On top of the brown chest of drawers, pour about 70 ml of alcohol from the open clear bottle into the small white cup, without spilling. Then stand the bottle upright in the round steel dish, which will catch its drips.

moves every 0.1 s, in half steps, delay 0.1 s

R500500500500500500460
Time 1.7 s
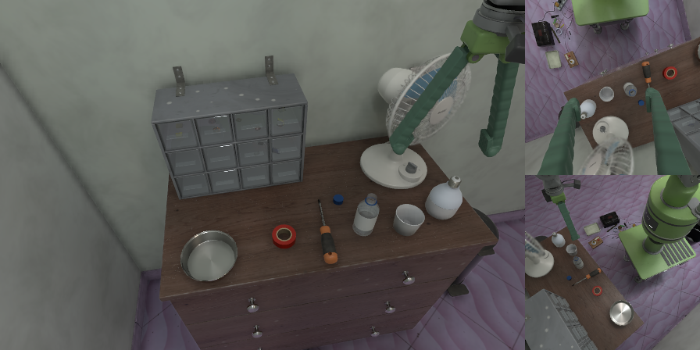C546 R577606359500600500400500510140e561479274

R499502498500502500460
R499504498499504503460
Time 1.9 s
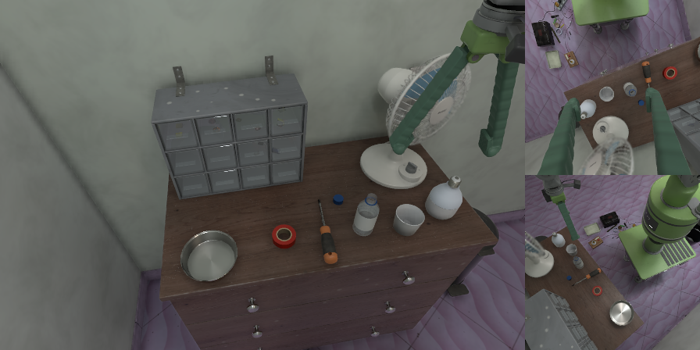C546 R577606358500600500401500510140e561479274

R498508497499510507500
R498514497499516510460
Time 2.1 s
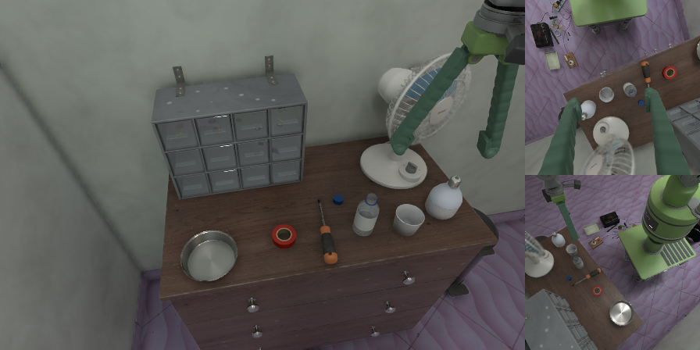C546 R577606358498600500401498513128e562479274

R494520494498522513460
R493524492500526516460
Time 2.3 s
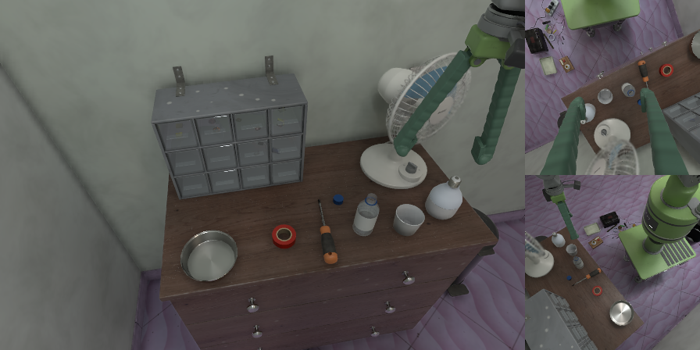C546 R576608358493600499403493521111e564480275

R493526492499530519462
R493526492499532519500
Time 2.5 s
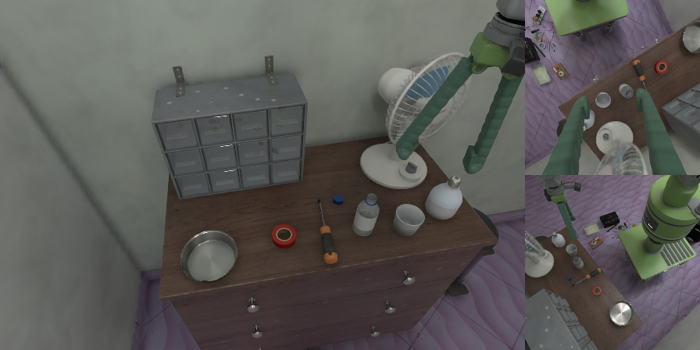C546 R575611357486599500406487532093e566481276

R493528492497532520500
R492528491497532520500
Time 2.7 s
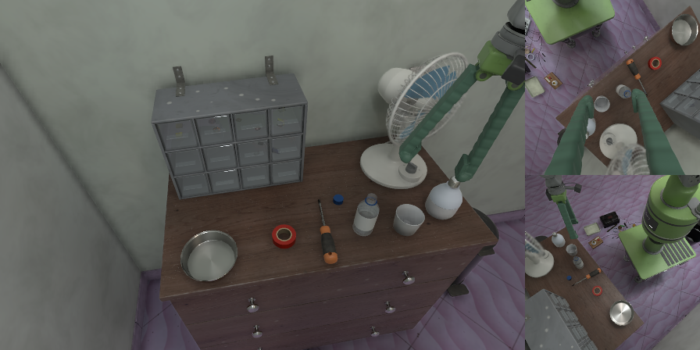C546 R574614356479598502412481543075e569482276

R493528492499532519500
R492526493499532519500
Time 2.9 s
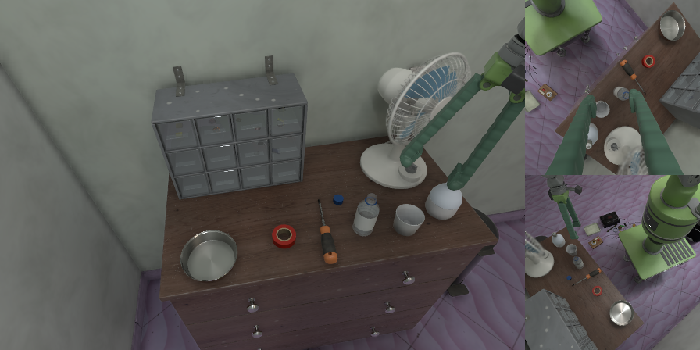C546 R574618355473596504420475554073e571483276

R492528493497532520500
R494528494497534520500
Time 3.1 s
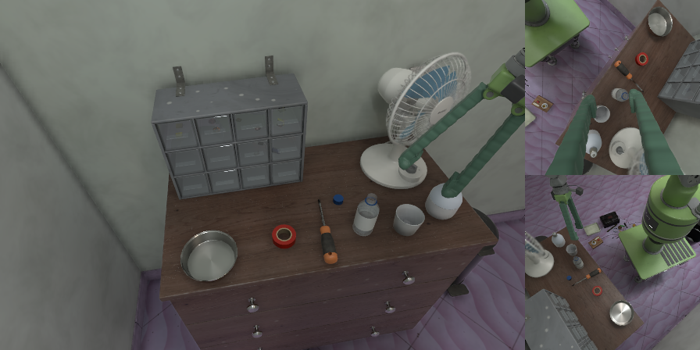C546 R573620354466594507429470564073e574484277

R493528492499534519500
R493526492499532519500
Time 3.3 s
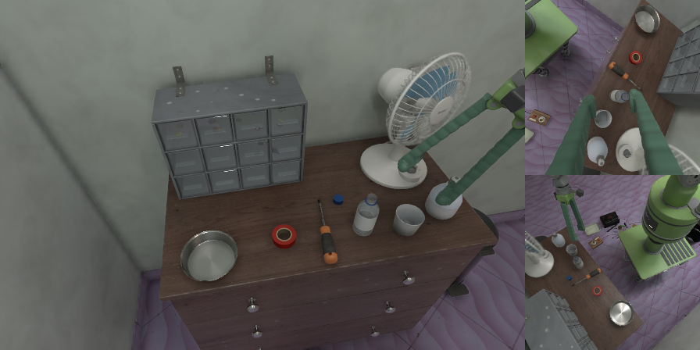C546 R572624353461591511440466573073e577485277

R493528495499532519500
R494530497499532519500
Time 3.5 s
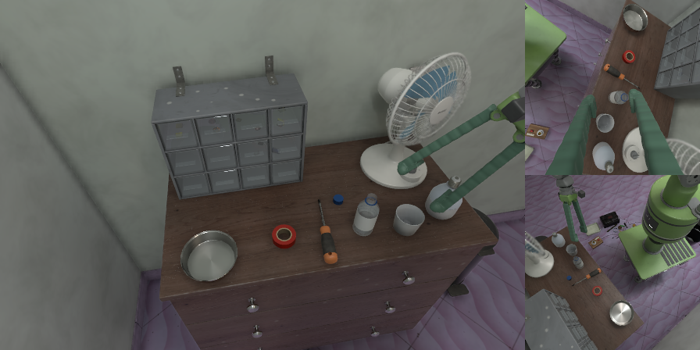C546 R571627353456588516452462579073e580486277

R493528495497532520500
R493526495497532520500
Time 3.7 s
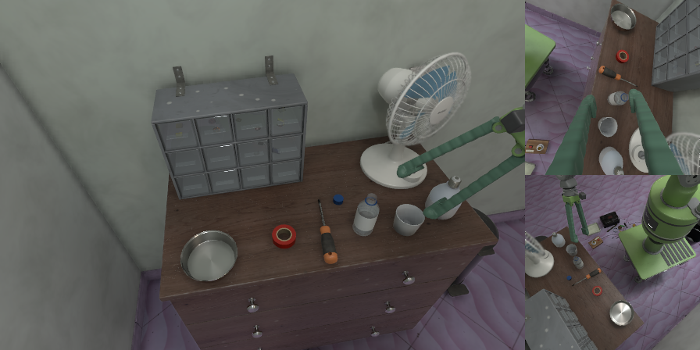C546 R570630352451585520465460585073e582488277

R494528497498532517500
R493530495498532517500
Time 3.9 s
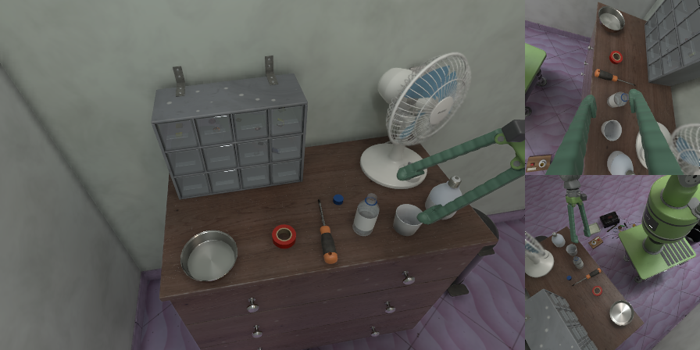C546 R570633352449582526479459589073e585489278

R493528495499532519500
R495528498499532519500
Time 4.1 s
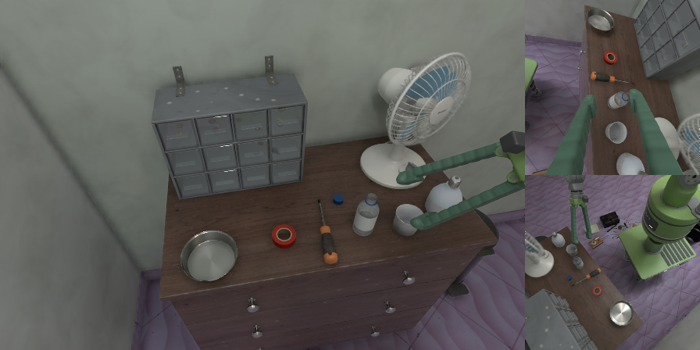C546 R569636352446578532493458591073e587491278

R495528498497532520500
R493528499497532520500
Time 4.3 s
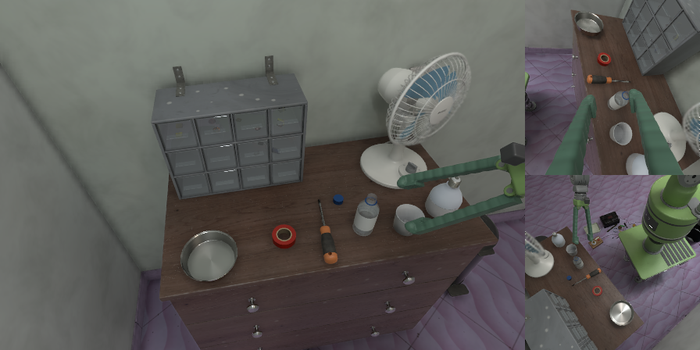C546 R568639351445574538507459591073e590493279

R495528498499534519500
R495528498499534519500
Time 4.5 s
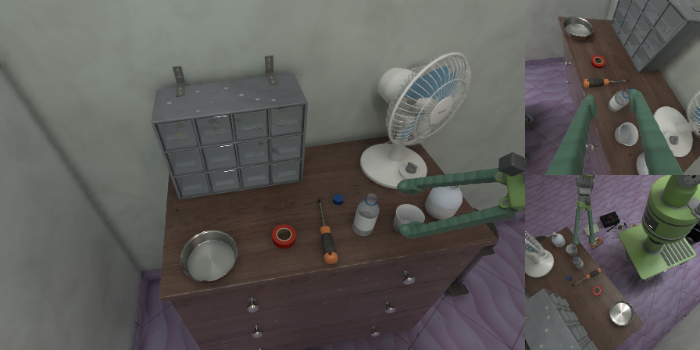C546 R568642351445571544522461589073e592496280

R493528499499532519500
R495528503498532517500
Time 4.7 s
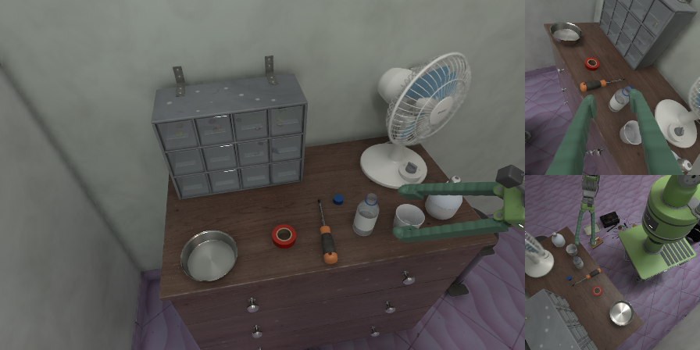C546 R567645351446567551535463586073e594499282

R494528501498532517500
R492528502499532519500
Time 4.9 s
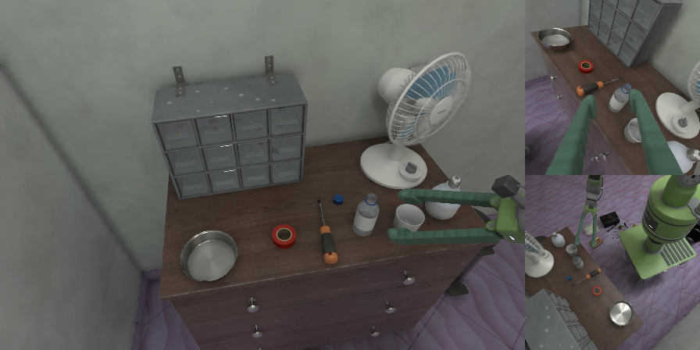C546 R566649351448564557548467581073e596502284

R494528506499532519500
R494528506497532520500
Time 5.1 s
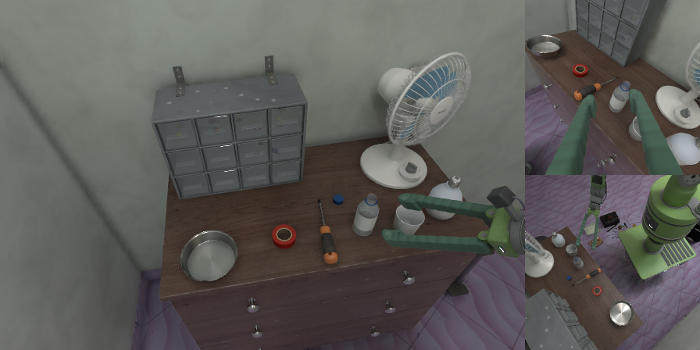C546 R566652352451560563560471575073e597507286

R494528506497534520500
R495528507499534519500
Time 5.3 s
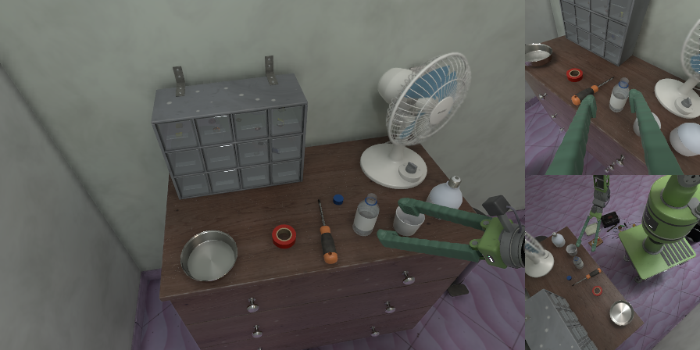C546 R565655353454557568571477567073e598511289

R495528507499532519500
R494526510498532517500
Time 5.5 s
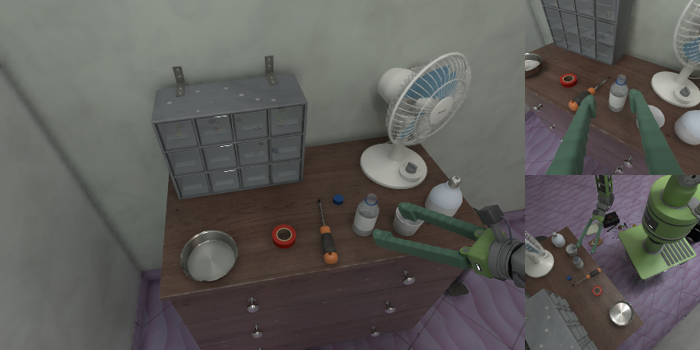C546 R565658354459555573580483558073e598516292

R493526513498532517500
R493524513499532519500
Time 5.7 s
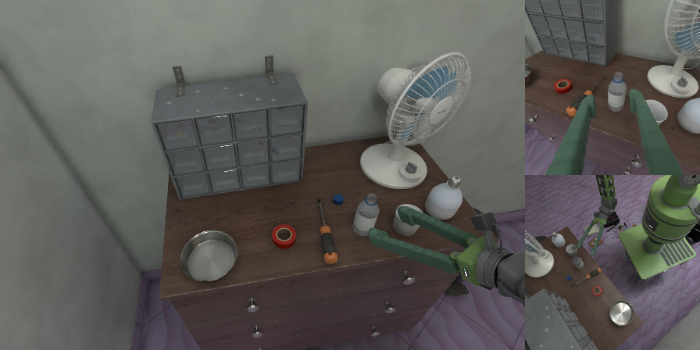C546 R564661355465553577587489548073e595521295

R496522514498528517500
R497518511498524513500
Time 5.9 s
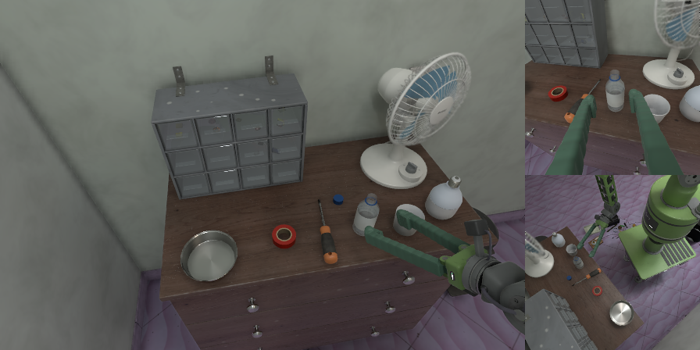C546 R563663356469551580592495538073e593525298

R498512508500518509500
R498508505501512506500
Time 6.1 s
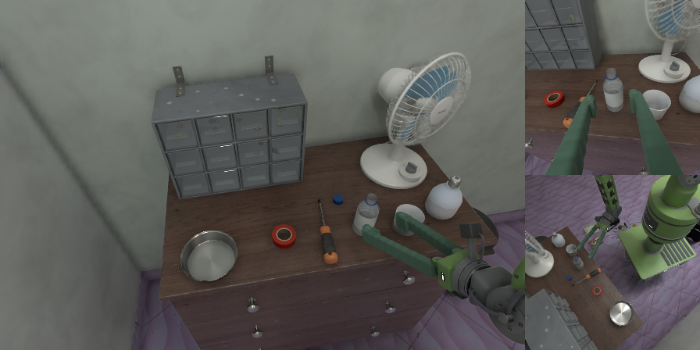C546 R563665357473550582595499531073e590527301

R501504502499506503500
hold
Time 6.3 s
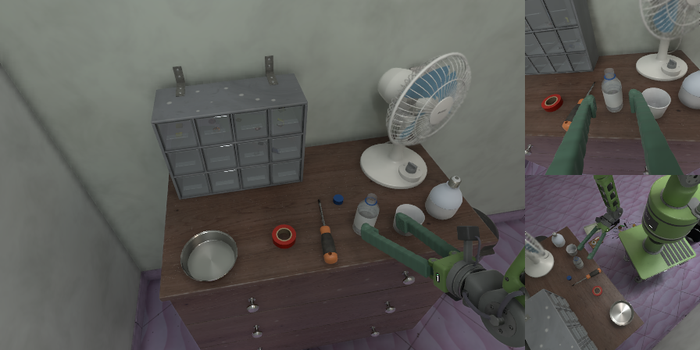C546 R563665358475550583596500529073e589528301

R498500501
hold
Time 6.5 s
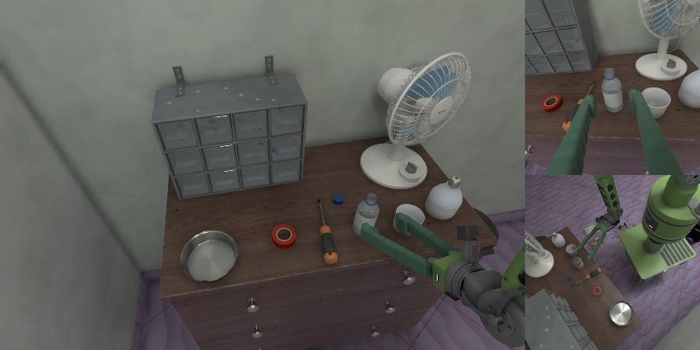C546 R563665358475550583596500529073e589528301

hold
R499502503
R498506508
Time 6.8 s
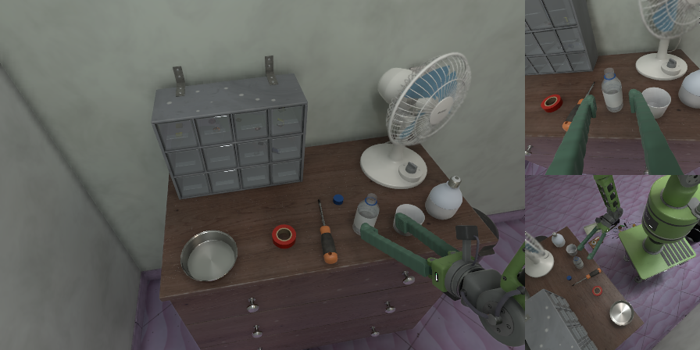C546 R563665358475550583596500529073e589528302

R493512520
R490516531
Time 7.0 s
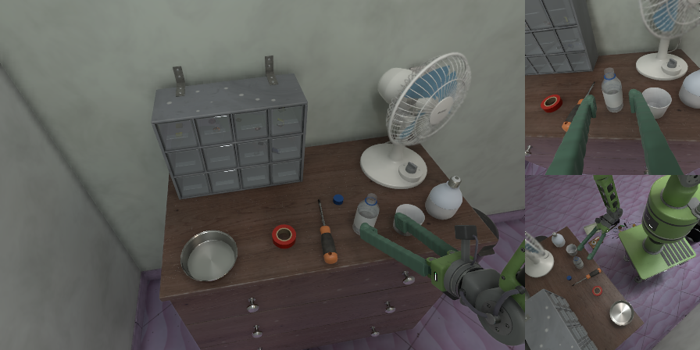C546 R563666359475550583596500529073e588529303

R488522539
R488526544
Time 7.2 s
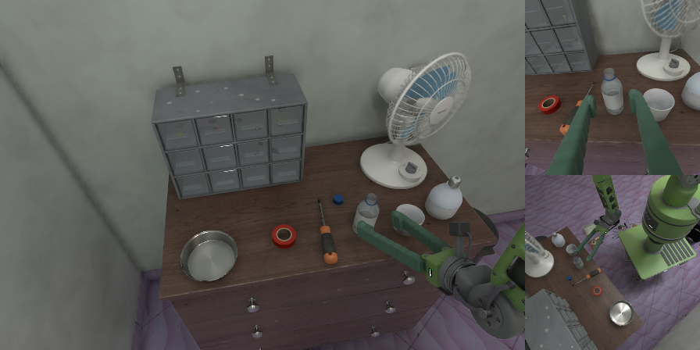C546 R561668363475550583596500529073e585531304

R488526544
R487524542
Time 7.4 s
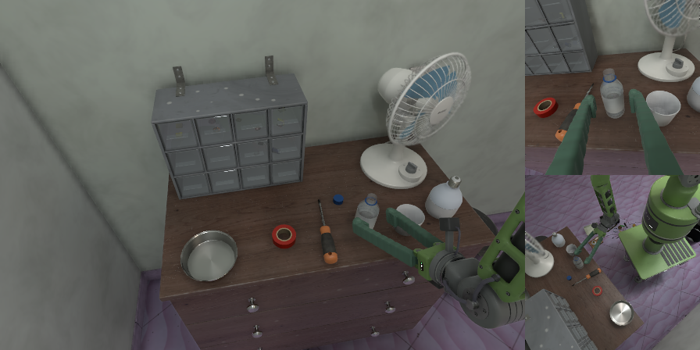C546 R560671368475550583596500529073e582534306

R488522536
R492518530500500500493
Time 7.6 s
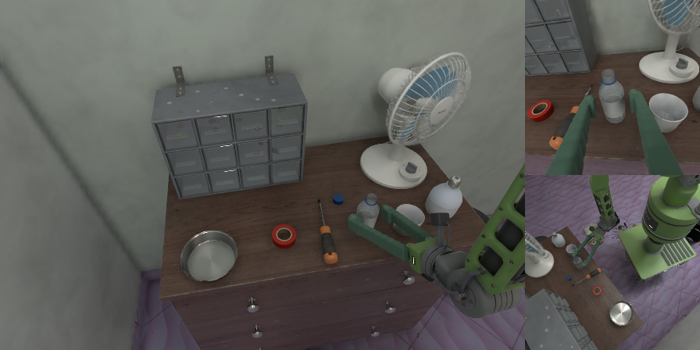C546 R558674372475550583596500529073e580536307

R495512519
R497508511
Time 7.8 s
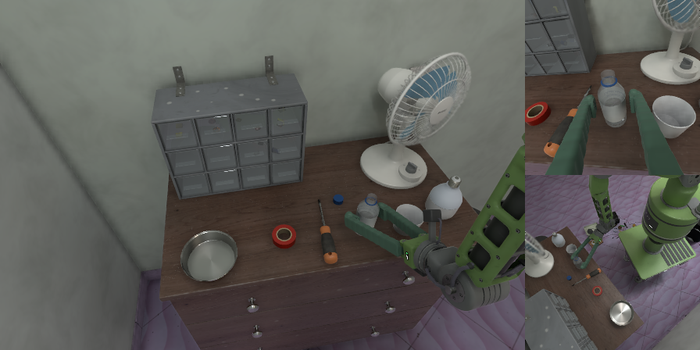C546 R558676375474550583596500529073e579538308

R498504505
R499500503
